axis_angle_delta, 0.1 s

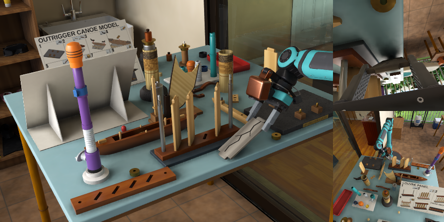R 448 250 76, -23 62 -75, -94 -34 0, 65. Camera -693 697 724, 89 -12 -44, -17 -98 -7

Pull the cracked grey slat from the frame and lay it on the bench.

position: 0.5 -1.3 -3.3; rotation: -0.94 -0.33 0.00 6.0; gripper: 6.3
